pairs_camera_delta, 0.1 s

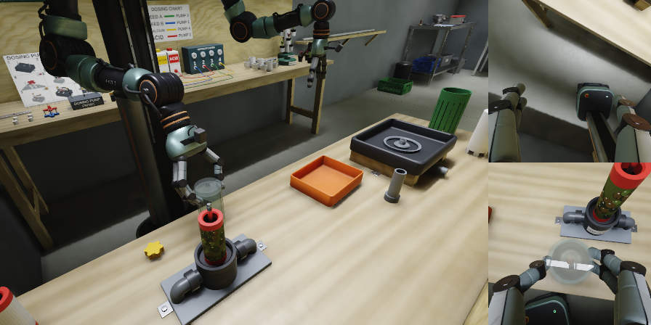R -80 62 564, 39 91 15, -68 40 -62, 51, tips 0 -34 145, 12 34 146, -12 34 146. L 284 -330 1007, 3 85 52, -50 46 -73, 126, tips 0 75 145, 12 -74 147, -12 -74 147. Base. Camera 455, -3 -85 -52

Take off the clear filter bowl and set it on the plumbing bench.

R: position x=+0 y=+9 z=+6 grip=-15 thumb thumb_x=+0 thumb_y=+21 thumb_z=-6 index index_x=+0 index_y=-17 index_z=-4 middle middle_x=+0 middle_y=-17 middle_z=-4 | L: position x=+0 y=+0 z=+0 | base forward=+0 left=+0 turn_left=+0.0
